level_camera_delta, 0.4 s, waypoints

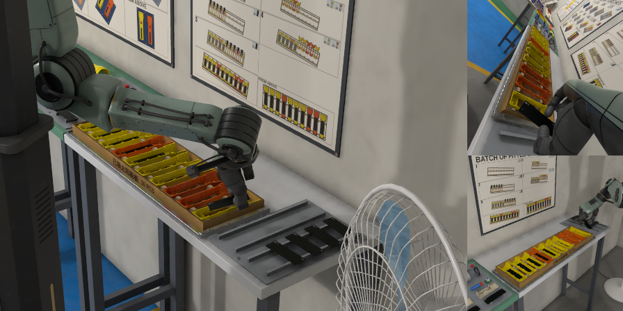R 29 807 1361, 24 96 10, -26 -4 97, 10, tips 23 36 129, 24 76 131, 8 54 76, -13 51 67. Base. Camera 870, 1 46 89, 100 -2 0

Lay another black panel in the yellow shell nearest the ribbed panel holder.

R480510549503456493490t500505498i501494498m500500500r500500500 B500500500
